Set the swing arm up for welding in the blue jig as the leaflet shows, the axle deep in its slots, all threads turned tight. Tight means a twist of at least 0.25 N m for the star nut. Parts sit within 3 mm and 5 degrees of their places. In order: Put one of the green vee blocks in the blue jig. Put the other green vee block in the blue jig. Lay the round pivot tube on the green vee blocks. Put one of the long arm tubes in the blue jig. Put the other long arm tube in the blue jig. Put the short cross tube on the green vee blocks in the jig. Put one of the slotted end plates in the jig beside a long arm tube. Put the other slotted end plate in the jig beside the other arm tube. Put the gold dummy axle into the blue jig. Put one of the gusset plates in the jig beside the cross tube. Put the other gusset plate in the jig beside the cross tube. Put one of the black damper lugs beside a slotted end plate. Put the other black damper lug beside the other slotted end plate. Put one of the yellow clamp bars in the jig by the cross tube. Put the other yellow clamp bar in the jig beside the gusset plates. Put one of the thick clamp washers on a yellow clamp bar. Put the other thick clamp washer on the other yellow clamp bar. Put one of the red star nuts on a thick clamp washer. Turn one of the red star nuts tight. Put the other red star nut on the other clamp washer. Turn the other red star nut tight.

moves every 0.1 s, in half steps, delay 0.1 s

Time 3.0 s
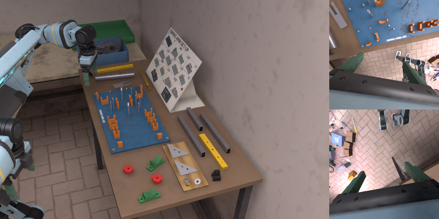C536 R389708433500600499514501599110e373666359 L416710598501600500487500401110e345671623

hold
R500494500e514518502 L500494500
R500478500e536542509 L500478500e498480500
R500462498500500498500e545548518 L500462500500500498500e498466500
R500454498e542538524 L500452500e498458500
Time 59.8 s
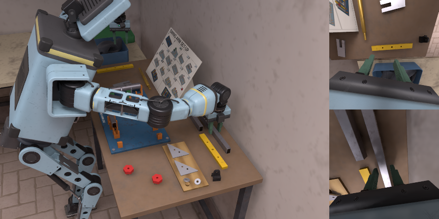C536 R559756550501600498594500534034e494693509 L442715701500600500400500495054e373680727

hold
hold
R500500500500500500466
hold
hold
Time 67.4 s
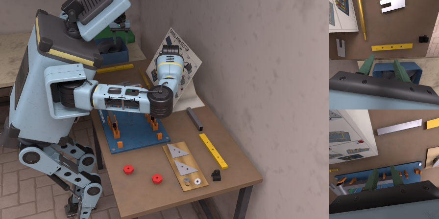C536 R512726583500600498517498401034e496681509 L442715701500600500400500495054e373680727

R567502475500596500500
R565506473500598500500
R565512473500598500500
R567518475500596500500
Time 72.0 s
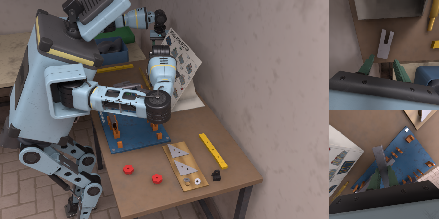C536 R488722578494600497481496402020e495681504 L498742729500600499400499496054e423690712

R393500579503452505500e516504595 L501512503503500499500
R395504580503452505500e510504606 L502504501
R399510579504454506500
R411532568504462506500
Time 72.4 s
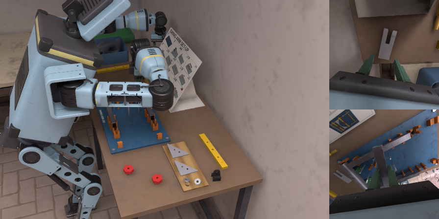C536 R466724595492600496517497401020e497682526 L498744729500600500400500496054e424691711

R427552556503470505500 L500500500
R458558533501480503500
R486546512
R499528502
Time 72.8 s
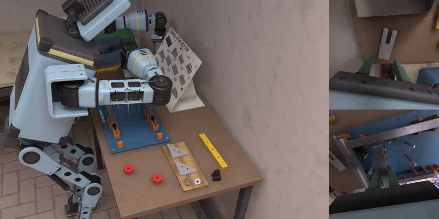C536 R455735603491599496532499405020e495689537 L498744729500600500400500496054e423691711

R501512498
R500504500
hold
hold
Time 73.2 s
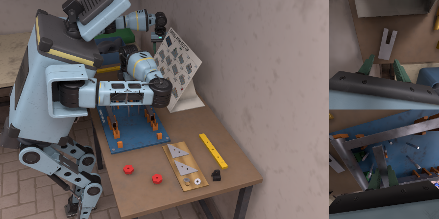C536 R455737603491599496532499405020e495690537 L498744729500600500400500496054e423691711

hold
R502498501499500502500
R501500503499500504500
R501504504499500504500
R501508504
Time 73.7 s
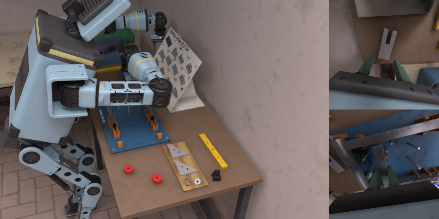C536 R456737604489599495532499405020e495691537 L498744729500600500400500496054e423691711

R499510502
R500510500
R501508498
R504506499
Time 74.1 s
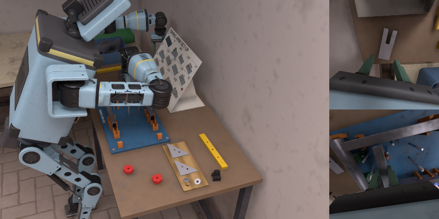C536 R456740604489599495532499405020e495692537 L498744729500600500400500496054e423691711

R504506501501500496500
R502506501504500489500
R500508500504500487500
R500508500503500490500
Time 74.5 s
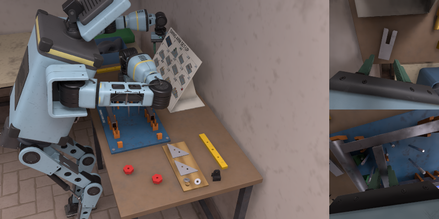C536 R456741604495600497532499405020e495692537 L498744729500600500400500496054e423691711

R498510499
R498510499501500496500
R498510499
R498510499
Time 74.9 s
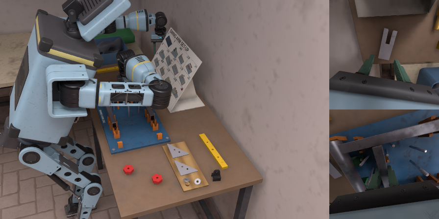C536 R456744604498600498532499405020e495692537 L498744729500600500400500496054e423691711

R500510500
R502510501
R500510500
R500510500
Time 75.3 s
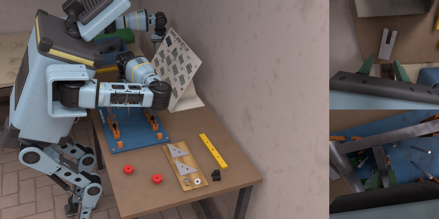C536 R456746604498600498532499405020e495694537 L498744729500600500400500496054e423691711

R500508500
hold
hold
R500498500
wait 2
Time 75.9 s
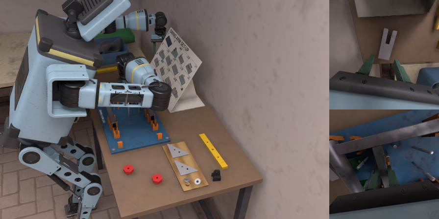C536 R456747604498600498532499405020e495694537 L498744729500600500400500496054e423691711

hold
R500500500500500500511 L497512495
R500498500 L496528492
R500484500 L496546492500498500500
R500466500 L498552493
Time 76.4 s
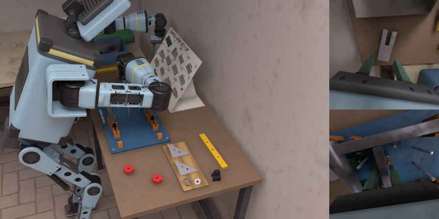C536 R456746604498600498532499405031e495694537 L498750728500600500400500495054e423694711

R498438499 L499546496
R498416499 L500530500
R500422500 L500514500
R499446502 L500504500
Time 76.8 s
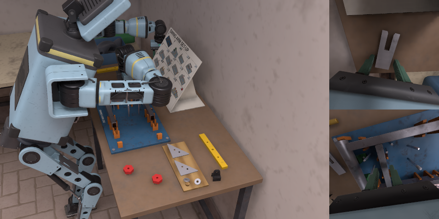C536 R456730604499600499532499405031e495685538 L498757728500600500400500495054e423697711

R499472502
hold
hold
L500500500500500500460
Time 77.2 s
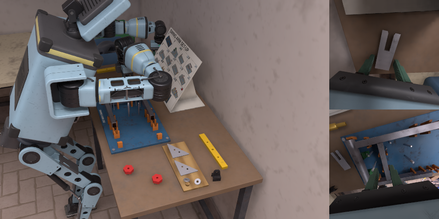C536 R456727604498600498532499405031e495683539 L498757728500600500400500495054e423697711

L500500500500500500460
L500500500500500500460
L500500500500500500490
L500500500500500500490
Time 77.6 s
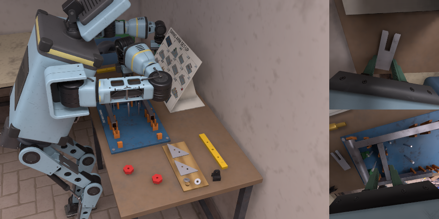C536 R456727604498600498532499405031e495683539 L498757727500600500400500495039e423697711

L500500500500500500490
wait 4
L500486500
L500464500
L500430500
L497402497
L488382492e486448517
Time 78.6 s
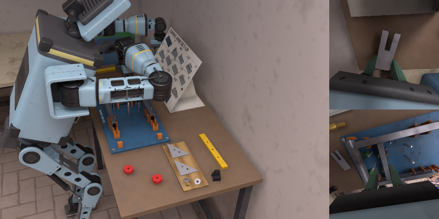C536 R456727604498600498532499405031e495683539 L498747727500600500400500495039e422692712

L476378482e477448520
L451396463e455462530
L430420442497502501500
L426450417492510499500
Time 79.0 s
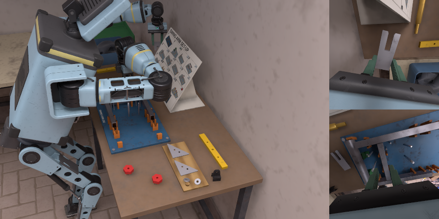C536 R456727604498600498532499405031e495683539 L490723722501600501400501495039e412684719

L433474395487520496500
L449486377483530495500
L465490367479536493500e481508507
R501500498 L479492361476540488500e500506500
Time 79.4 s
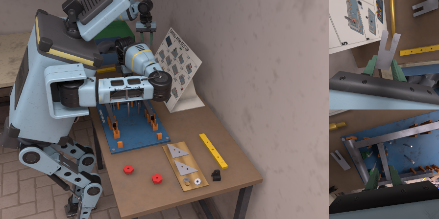C536 R456727604498600498532499405031e495683539 L477717699504600492401505512039e404685722

L488492360473544485500e510514495
L495492358474546481500e522518490
R500498500 L500490357475546479500e530518486
R503490497506500500500 L500492357476546478500e535522484
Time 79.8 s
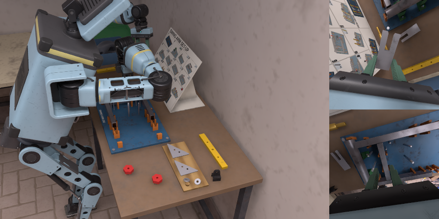C536 R456727604498600498532499405031e495684539 L475716669510596473411521540039e408688720

R507478492514500502500 L500490357474544475500e541524477
R515466480529500509500 L498492356476544471500e545532472
R522452471544500514495 L500488357478542470500e547530471
R532440460557502518500 L500490357479540468500e551530464
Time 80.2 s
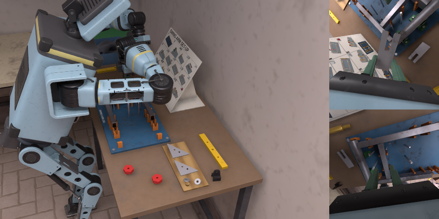C536 R458721601494599514532515406031e497685523 L475714639516587454434544561039e417694715

R536432455565502521500 L499490359479540466500e553534458
R533436456563500518500 L497490367479536466500e553534454
R527446462554500515500 L497490384483530469500
R519462474536500512500e456522408 L498492415486522477500
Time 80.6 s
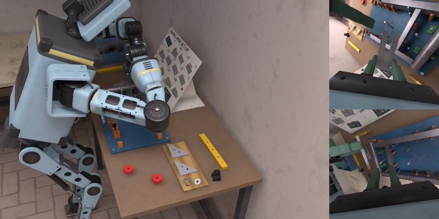C536 R465708592482581556526558423026e488694489 L475712611521576438465565568039e428700705

R511476487523500507500e471508447 L498494447492514485500
L499496477496506492500
R501500503 L501498492
R499502504 L501498498498500499500
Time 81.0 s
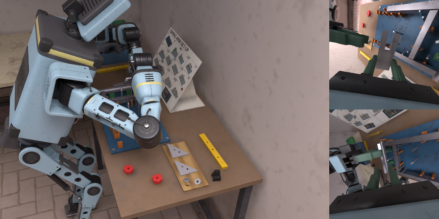C536 R467703589479571567523570433026e485695483 L474711601522571433477570567039e432702702

hold
R499502502
hold
hold
hold
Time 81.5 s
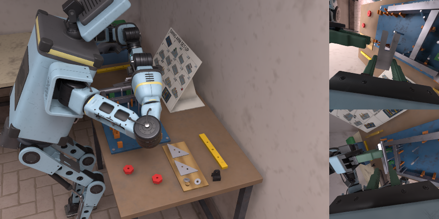C536 R467704590478571567523570432026e485696483 L475711601522571433477571567039e432702702

B500499500
B498495500
R501500498 B497489500
B495484500
B494479500
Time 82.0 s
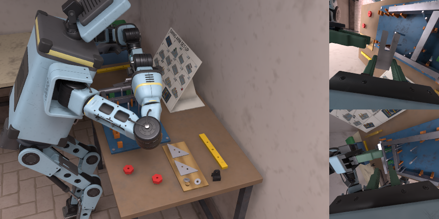C536 R467704586478571567523570432026e485696479 L475711597522570433477571567039e432702698

B492474500
L500498500 B491470500
B490467500
B490466500
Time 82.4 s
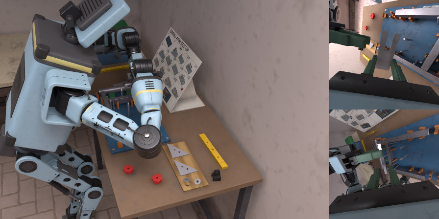C536 R467704571478571567523570432026e485696466 L475711582522571433477571567039e432702685

B489465500
B489464499
B489464499
B490465500
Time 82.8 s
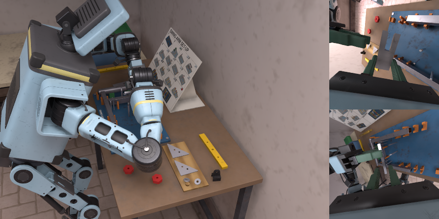C536 R467704556479571567523570432026e485696449 L475711567522571433478571567039e432702669

B490467500
B491470500
B492474500
B494479500
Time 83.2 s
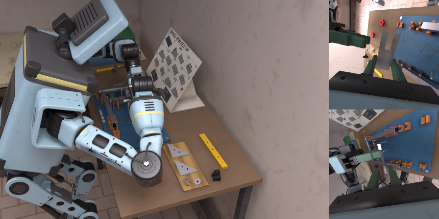C536 R467704541479571567523570432026e485696436 L475711552522571433478571567039e432702655

B495484500
B497489500
B498494500
hold
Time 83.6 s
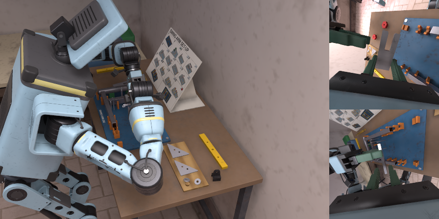C536 R468704537479571567523570432026e485696430 L475711548522571433478571567039e432702649

hold
hold
hold
hold
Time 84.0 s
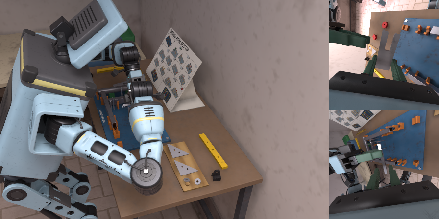C536 R468704537479571567523570432026e485696430 L475711548522571433478571567039e432702649

R499508508
R500518521499500502500
R497530530
R493536534
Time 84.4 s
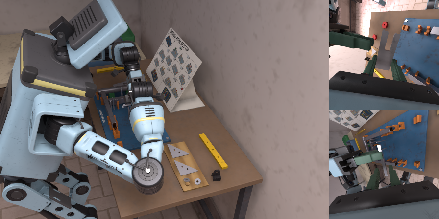C536 R467707541478571566522570432026e487698434 L475711548522571433478571567039e432702649

R493530529
R494520519
R497510510500502500500
hold
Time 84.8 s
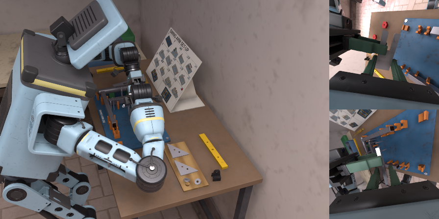C536 R466712546478571566522570432026e488701438 L475711548522571433478571567039e432702649

hold
hold
R500500500500500500475
hold
hold
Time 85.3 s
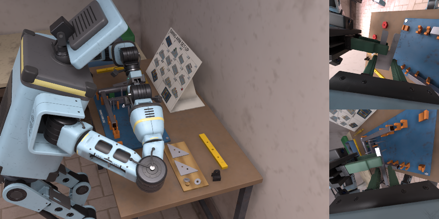C536 R466712546478571567522570432008e488701438 L475711548522571433478571567039e432702649

hold
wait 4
L500500500500500500515
hold
hold
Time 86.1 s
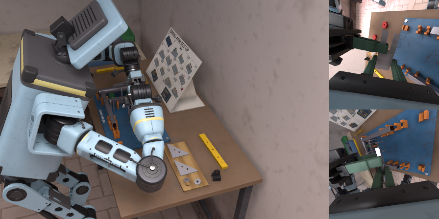C536 R466712546478572566522570432008e488701438 L475711548522571433478571567051e432702649

hold
L498492508
L493480521
L486468544500492506500
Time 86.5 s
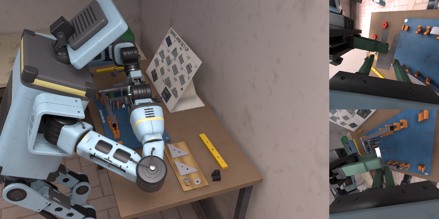C536 R466712546478572566522570432008e488701438 L475710549522571433477571567054e431701651

L475462572500480521500
R502500501499496496500 L469472591500462538500
R508502502495490488500 L466496600501440555500
R518506504493478477500 L465514602502426566500e430468549
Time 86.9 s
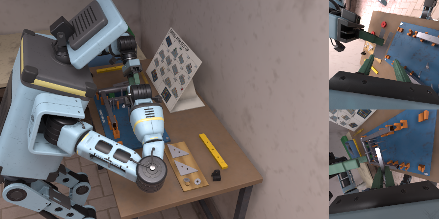C536 R466713546478572565525569432008e489700439 L470704565522575437451564559054e420695661

R528510505488464465500 L464522600504422566500e429468545
R534512507484454457500 L465524598505418563500e429472538
R539514508481446454500 L466524600506416559500e429474532
R541516509479440453500 L466524600508414555500
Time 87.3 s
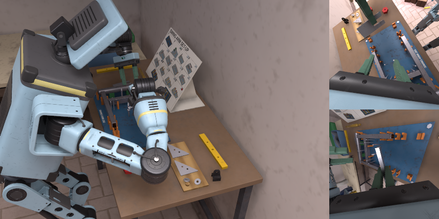C536 R473715547482584552560551438008e493696448 L462708587517585451405528515054e404689669

R542518507478438457500 L466522600509412551500
R540520506477436461500 L464522600510410547500
R540520506476434465500 L466522600511408543500
R542522507474434471500 L467520598513406538500
